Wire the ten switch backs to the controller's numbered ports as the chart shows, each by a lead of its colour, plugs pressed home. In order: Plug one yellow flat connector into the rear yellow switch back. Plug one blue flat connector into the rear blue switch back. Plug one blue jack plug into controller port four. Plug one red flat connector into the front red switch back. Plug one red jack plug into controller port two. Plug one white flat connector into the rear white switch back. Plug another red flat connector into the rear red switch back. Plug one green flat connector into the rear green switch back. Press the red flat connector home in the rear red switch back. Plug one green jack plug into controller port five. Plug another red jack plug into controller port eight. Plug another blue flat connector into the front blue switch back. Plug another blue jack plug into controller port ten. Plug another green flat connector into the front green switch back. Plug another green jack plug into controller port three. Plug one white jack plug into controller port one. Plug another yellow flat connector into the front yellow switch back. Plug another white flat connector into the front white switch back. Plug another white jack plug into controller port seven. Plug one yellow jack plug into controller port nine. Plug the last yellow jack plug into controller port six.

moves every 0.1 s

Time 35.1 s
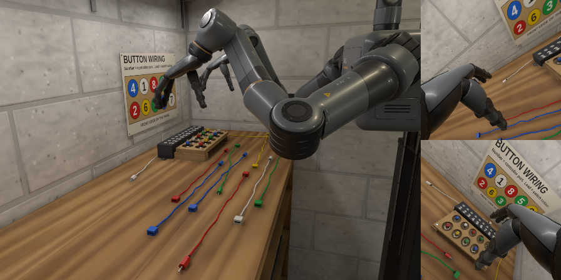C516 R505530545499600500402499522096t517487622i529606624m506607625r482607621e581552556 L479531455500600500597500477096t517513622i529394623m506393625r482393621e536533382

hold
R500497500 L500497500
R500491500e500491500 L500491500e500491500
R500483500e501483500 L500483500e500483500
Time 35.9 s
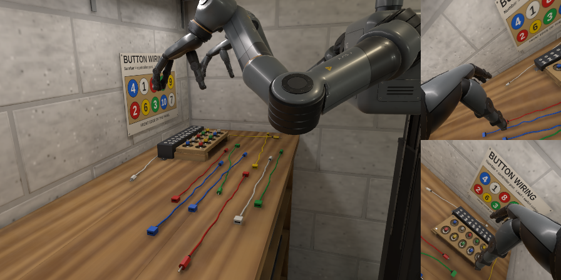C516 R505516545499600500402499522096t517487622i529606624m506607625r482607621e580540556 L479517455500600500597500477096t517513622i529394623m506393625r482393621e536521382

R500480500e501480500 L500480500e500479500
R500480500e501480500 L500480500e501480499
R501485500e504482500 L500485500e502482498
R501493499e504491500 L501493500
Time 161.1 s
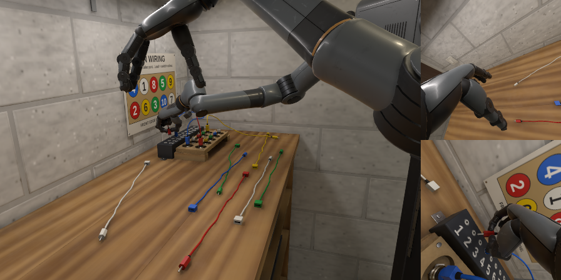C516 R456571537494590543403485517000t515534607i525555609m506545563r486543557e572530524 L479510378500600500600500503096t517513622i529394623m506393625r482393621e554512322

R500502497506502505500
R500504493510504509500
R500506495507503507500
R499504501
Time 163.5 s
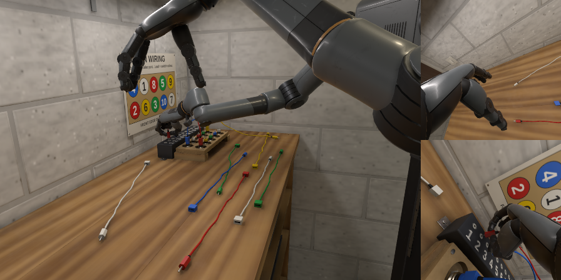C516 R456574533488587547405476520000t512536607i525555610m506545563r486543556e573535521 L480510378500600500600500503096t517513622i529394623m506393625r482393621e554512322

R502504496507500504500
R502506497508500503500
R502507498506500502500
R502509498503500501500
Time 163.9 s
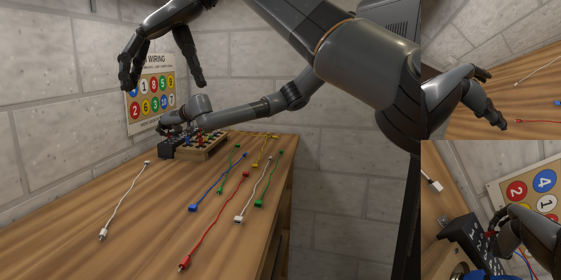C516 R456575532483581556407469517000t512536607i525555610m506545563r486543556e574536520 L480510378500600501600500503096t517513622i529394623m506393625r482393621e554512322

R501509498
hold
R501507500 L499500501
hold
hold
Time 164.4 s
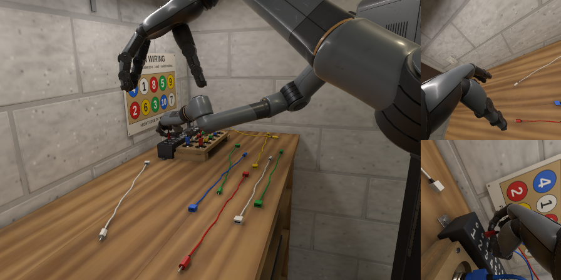C516 R456575532482581557407468517000t512536607i525555610m506545563r486543556e575536520 L480510378500600501600500503096t517513622i529394623m506393625r482393621e554512322

R502509499
R502511497500500500500
R502513498
R501513499 L499501500
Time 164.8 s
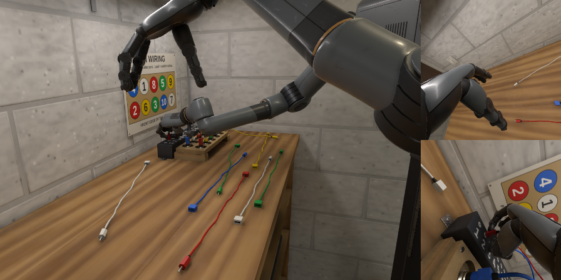C516 R456577532482580557407467517000t512537607i525555610m506545562r486543556e575537520 L480510378500600500600500503096t517513622i529394623m506393625r482393621e554512322

R501511499
R501510499
R501510498499500500500
hold
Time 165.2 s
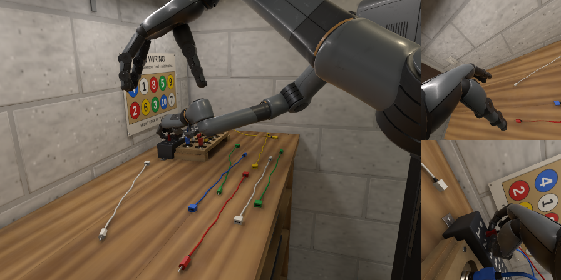C516 R456577532481580557407466517000t512537606i525555610m506545562r486543556e575537519 L480510378500600501600500503096t517513622i529394623m506393625r482393621e554512322

R502511499
R502510499
R502507499
R502504499
R501501499500499498500
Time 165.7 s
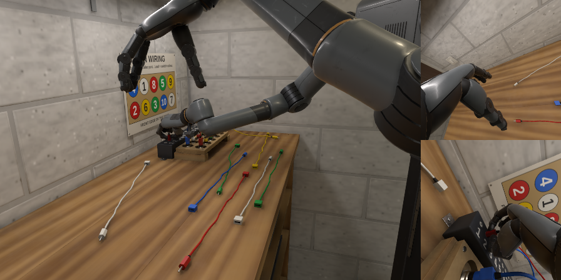C516 R456577532482580556407467517000t512537607i525555610m506545562r486543556e575537519 L480510378500600500600500503096t517513622i529394623m506393625r482393621e554512322

R501498499
R501498499500500499500
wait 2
Rt507511494i499486491m500500502r500500501
Rt505504498i499495495m500499505r500499504
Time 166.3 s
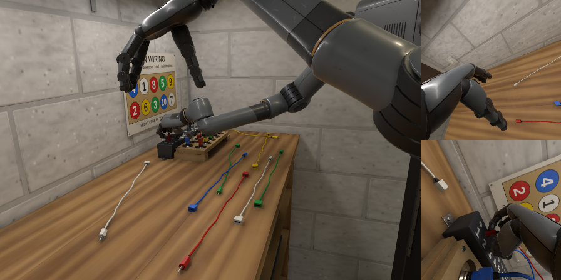C516 R456577532483580557407468516000t512536607i525555610m506545563r486543557e575537520 L479510378500600500600500503096t517513622i529394623m506393625r482393621e554512322

Rt503496501i500505498m500500508r500498508
Rt503493502i501508499m500499511r500500507
Rt504492501i501508499m500500511r500499506
Rt503495500m500501509
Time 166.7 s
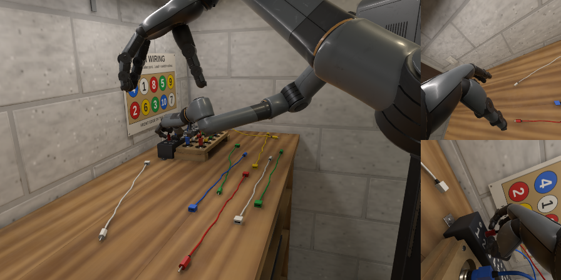C516 R457576531482580557407468516004t515531608i525561609m506543571r487541564e575537520 L480510378500600501600500503096t517513622i529394623m506393625r482393621e554512322

Rt501499499i500501500m500502507
hold
Rm500503504
hold
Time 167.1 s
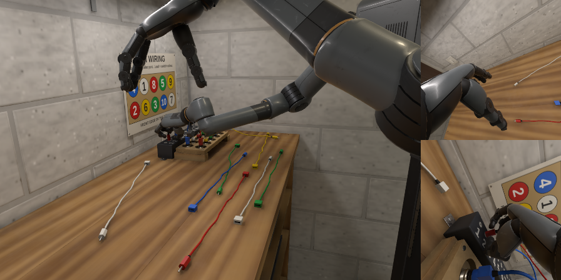C516 R457576531482580557407468516008t517529608i526564609m506543576r487540567e576537520 L480510378500600501600500503096t517513622i529394623m506393625r482393621e554512322

R499500502
R499498501
R499494500m500502502
R500490497
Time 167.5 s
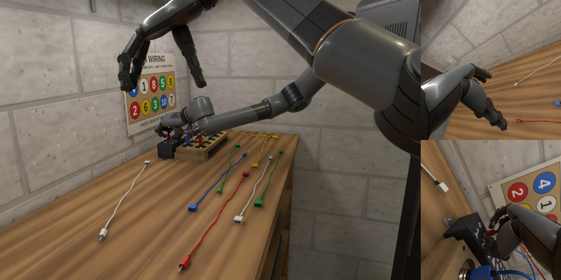C516 R457575530482581557407468516009t517529608i525564609m506545577r487540567e576537520 L480510378500600500600500503096t517513622i529394623m506393625r482393621e554512322

R502483493m500501500e499495505
R503476490m500499498
R504469490m500498497
R504462490
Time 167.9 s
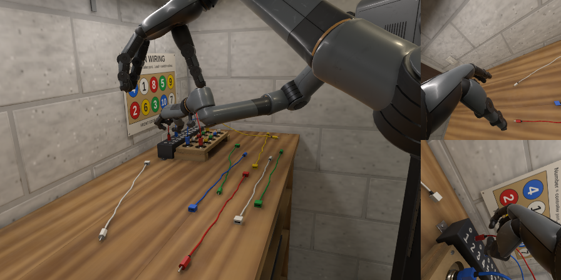C516 R458565527482581557407468517009t517529608i525564609m506545576r487540567e576535522 L479510378500600500600500503096t517513622i529394623m506393625r482393621e554512322

R507456490499499500500
R510451489497498500500
R516449488494496500500e505489513
R521447486490493500500e510488516
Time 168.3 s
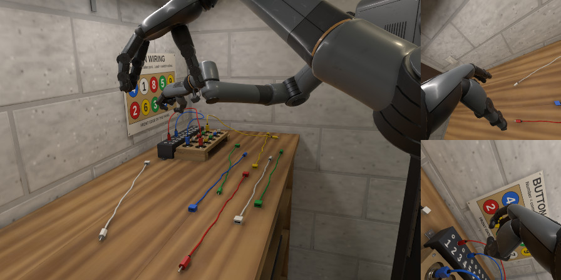C516 R462545522480583552406468515008t517529608i525564609m506544575r487540567e577532526 L479510378500600500600500503096t517513622i529394623m506393625r482393621e554512322

R527447485485489500500
R530447484480486500500
R531449483478484499500
R532449482479484498500
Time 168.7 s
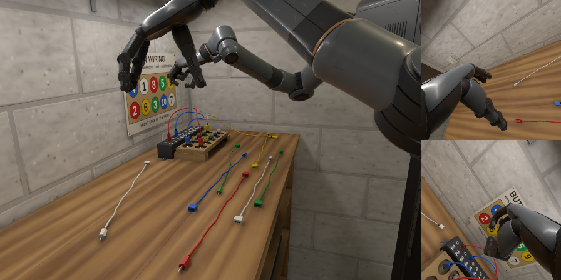C516 R473525515473592528405470506008t517529608i525564609m506544575r487540567e584529531 L480510378500600501600500503096t517513622i529394623m506393625r482393621e554512322

R531449481482487498500
R530449481486490498500
R527452482491494498500
R523458485495497499500
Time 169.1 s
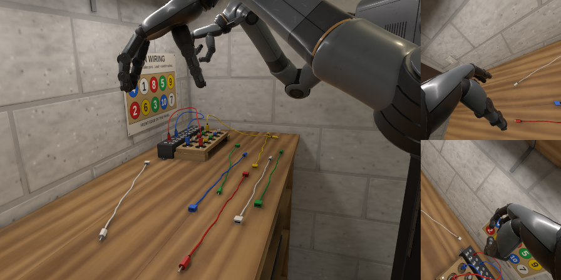C516 R487501505473596500404473496008t517529608i525564609m506544575r487540567e581526533 L480510378500600501600500503096t517513622i529394623m506393625r482393621e554512322

R517467488
R511479493
R505489496
R502496499
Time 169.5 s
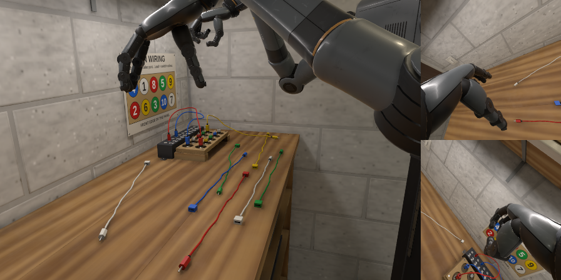C516 R493491501473596498404473495008t517529608i525564609m506544575r487540567e577521534 L480510378500600500600500503096t517513622i529394623m506393625r482393621e554512322

R500499500
hold
hold
B500500497
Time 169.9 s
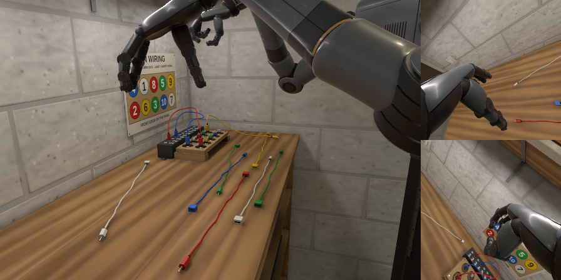C516 R493491501473596498404473495008t517529608i525564609m506544575r487540567e577521534 L480510378500600500600500503096t517513622i529394623m506393625r482393621e554512322

B500500487
B500500473
R501500502 L500499502 B500500458
B500500446
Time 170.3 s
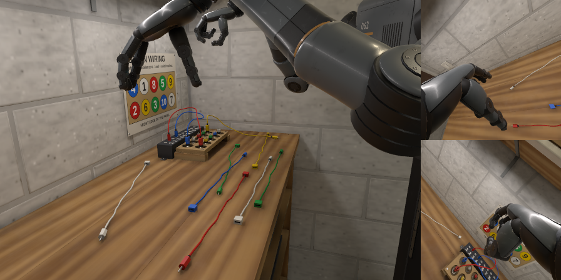C516 R498491510473596500404473502008t517529608i525564609m506544575r487540567e585521537 L477510388500600501600500496096t517513622i529394623m506393625r482393621e547512327

R502500503 L500500503 B500500437
L500500502 B500500431
R501500500 B500500427
B500500425
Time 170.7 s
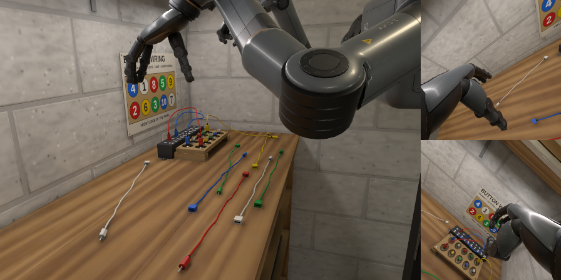C516 R519491534474596505406473521008t517529608i525564609m506544575r487540567e609521542 L473510419500600500597500476096t517513622i529394623m506393625r482393621e529512344

B500500425
B500500429
B500500437
B500500445
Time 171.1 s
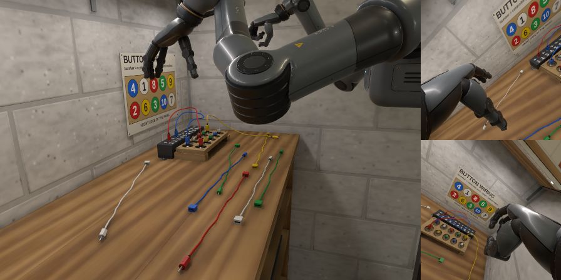C516 R546491554475596511413473541008t517529608i525564609m506544575r487540567e635522543 L476510451500600500590500456096t517513622i529394623m506393625r482393621e515512366

B500500457
R499499498 L500500498 B500500469
B500500483
R497500498 L499500497
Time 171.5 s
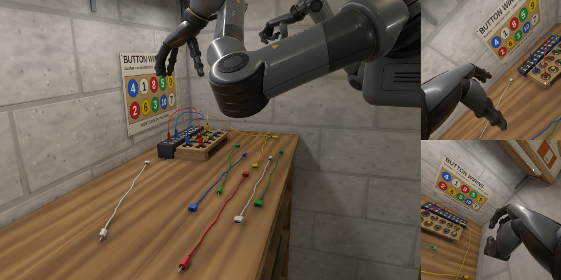C516 R560491561476596513417473549008t517529608i525564609m506544575r487540567e647521541 L480510466500600500585500447096t517513622i529394623m506393625r482393621e510512377

hold
R499499499
L500500500
R501500501
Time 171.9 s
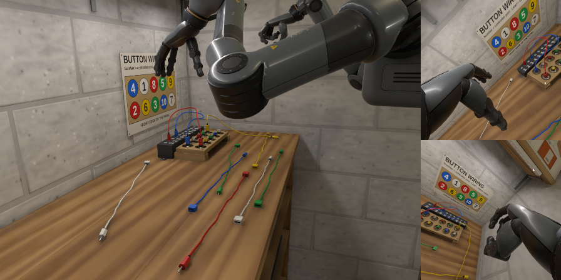C516 R559491560477596513417473549008t517529608i525564609m506544575r487540567e647521541 L480510465500600500585500447096t517513622i529394623m506393625r482393621e510512377

hold
hold
hold
hold
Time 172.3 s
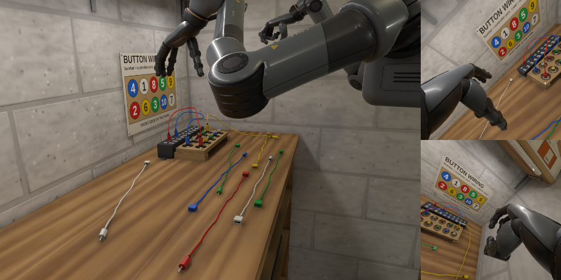C516 R559491561476596513417473549008t517529608i525564609m506544575r487540567e647521541 L480510465500600500585500447096t517513622i529394623m506393625r482393621e511512377

Lm500505500r500501500
Lm500529496r502518501
Lm500553478r504547491
Li500501500m500552461r505561462
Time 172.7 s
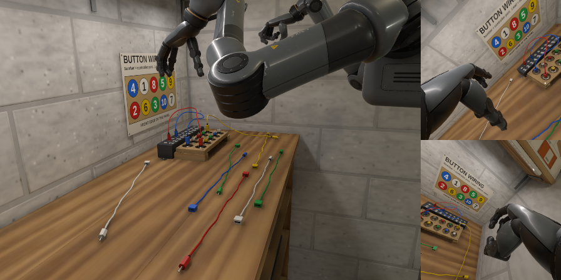C516 R559491561477596513417473549008t517529608i525564609m506544575r487540567e647521541 L480510465500600500585500447086t517513622i529394623m506426618r484416621e510512377

Lm500530457r503544447
Lm500510473
Lm500501490
Lm500501497r500500495
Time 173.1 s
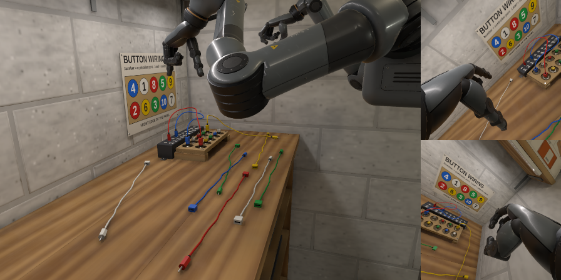C516 R559491560477596513417473549008t517529608i525564609m506544575r487540567e647521541 L480510465500600500585500447071t517513622i529395624m506456577r487460570e511512377

Lt500498501i499506502
L498504501501498499500t500493502i499513502
L494510503503496498500t500489502i499515501
L489520507505494495500t500489501i499511500
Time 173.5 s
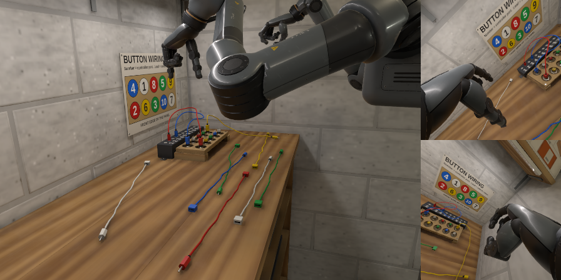C516 R559491561476596513417473549008t517529608i525564609m506544575r487540567e647521541 L479512466502600502587500450057t517506624i528408626m506456575r487460567e511513377

L484529510508490493500t500488500i499509499
L478538513511487492500t500490500i499511500
L475546515514484491500t500490500i499511500
L474549516515483492500t500489500i499512500
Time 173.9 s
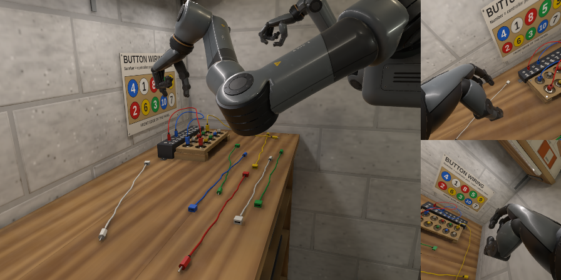C516 R559491561477596513417473549008t517529608i525564609m506544575r487540567e647521541 L472525471511598516593495463040t517494624i527419625m506456575r487460567e515522379

L474549516516483493500t500491500i499512500
L475547516517482493500t500492500i500506500
L477543515517482494500t500492500i500505500
L479536514518483496500t500491500
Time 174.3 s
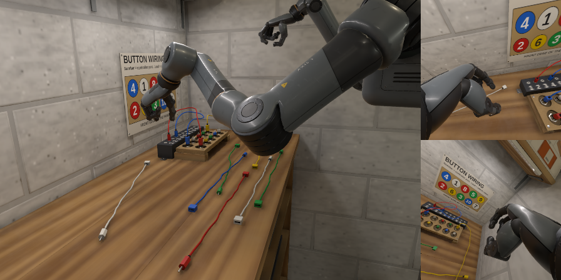C516 R559491561477596513417473549008t517529608i525564609m506544575r487540567e647521541 L460547480515588545599488490021t517482624i525431625m506456575r487460567e522532383

L482528512517483497500t500499499i500504499
L485524510514486498500t500491498i499512497m500500498r500499498
L487522509511489499500t500496500i500501500m500500499r500500499e510509507
L487525509507493500500t500493499i499504499m500500499r500500499
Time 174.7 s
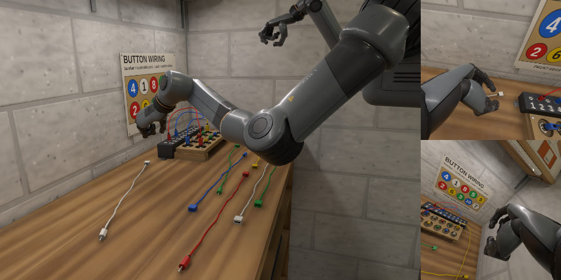C516 R559491561477596513417473549008t517529608i525564609m506544575r487540567e647521541 L452558485508576564598484507009t517474623i525440624m506456574r487460566e528538386

L487529509504497500500t500500501i501494502m500500501r500500501
L487533510
L487533509
L489530508i500499500
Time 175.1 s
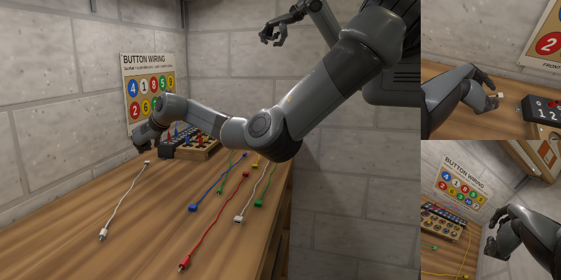C516 R559491561477596513417473549008t517529608i525564609m506544575r487540567e647521541 L446572489507574567598483509011t517473624i525434625m506456575r487460567e529538393

L491524507
L493517505
L495510503
L498505501
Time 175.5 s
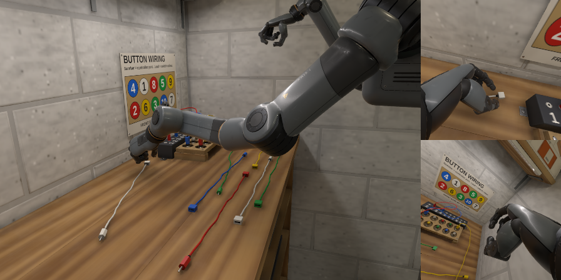C516 R559491561477596513417473549008t517529608i525564609m506544575r487540567e647521541 L443580492506574567598483509012t517474624i525434625m506456575r487460567e529537398

hold
hold
hold
L499501502
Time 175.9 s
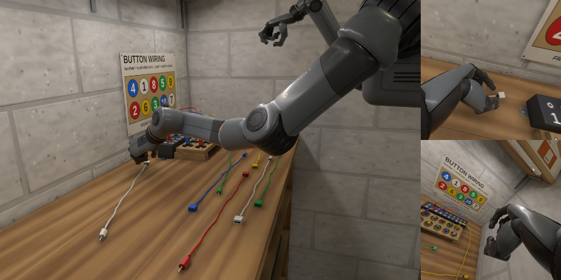C516 R559491561477596513417473549008t517529608i525564609m506544575r487540567e647521541 L443581492506574567598483509012t517474624i525434625m506456575r487460567e529537398

L498504506500499500500
L496507511
L495510514500499501500
L495510513
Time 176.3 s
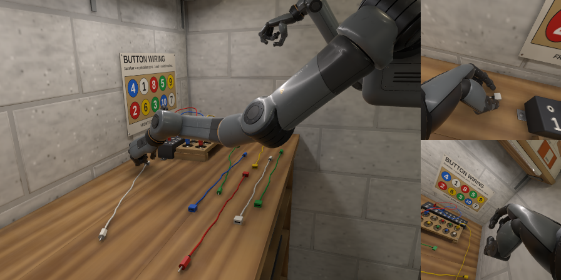C516 R559491561477596513417473549008t517529608i525564609m506544575r487540567e647521541 L441584497505574567598484510012t517474624i525434625m506456575r487460567e528535404

L496510509499499500500
L498510505
L499509502
L500507500
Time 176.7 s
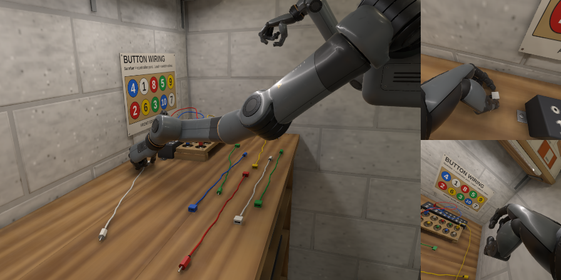C516 R559491561477596513417473549008t517529608i525564609m506544575r487540567e647521541 L441588499505574567598484511012t517474624i525434625m506456575r487460567e528532410

L500504500
hold
hold
Lt500496500i500503500
Lt500494500i500506500
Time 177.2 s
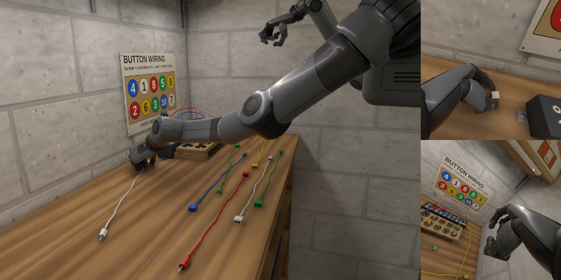C516 R559491561476596513417473549008t517529608i525564609m506544575r487540567e647521541 L441589499505574567598484511010t517473624i525435625m506456575r487460567e529532411

Lt500494500
Lt500494500i500506500
Lt500495498i500505498
Lt501487496i499513495m500500497r500500498
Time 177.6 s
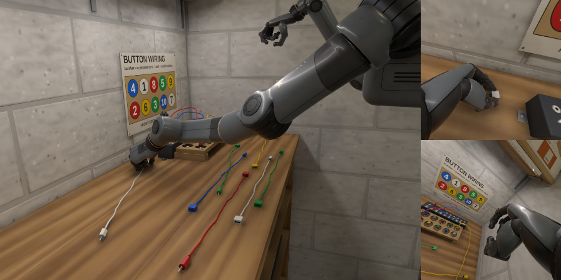C516 R559491560476596513417473549008t517529608i525564609m506544575r487540567e647521541 L441589499505574567598484511004t517469624i525439625m506456575r487460567e529532411

Lt502480493i499519492r500500497
Lt502482494i499515494m500500497r500500497
Lt502481493i498517493m500500497r500500497
L499502499t503479493i499519492m500500497r500500497
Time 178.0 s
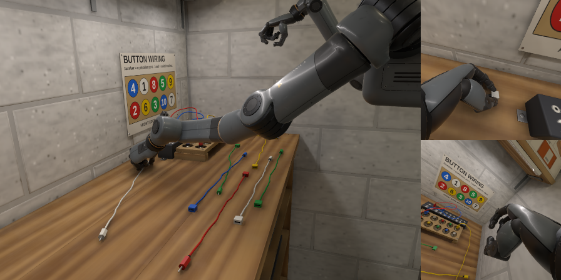C516 R559491561476596513417473549008t517529608i525564609m506544575r487540567e647521541 L441589499505574567598484511003t516468623i525440625m506456570r487459563e529532411

L499503499t503478492i498520491m500500497r500500497
Lm500500497r500500497
Lm500500497
Lm500500497r500499497
hold
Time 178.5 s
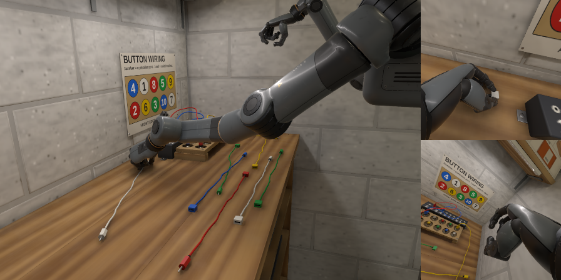C516 R559491561476596513417473549008t517529608i525564609m506544575r487540567e647521541 L441589499505574567598484511002t516468623i525441625m506456566r487459559e528532411

Lt504479492m500499498
Lm500499498r500499499
hold
hold
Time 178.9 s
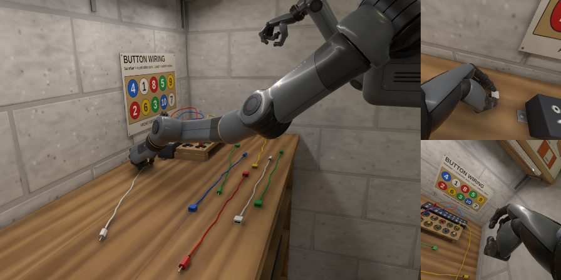C516 R559491561476596513417473549008t517529608i525564609m506544575r487540567e647521541 L441589499505574567598484511003t516468623i525441625m506455564r487458557e528532411

L499500499
L500496499
L501489499499501501500
L503482500498503503500t506485496i499514494r500499499
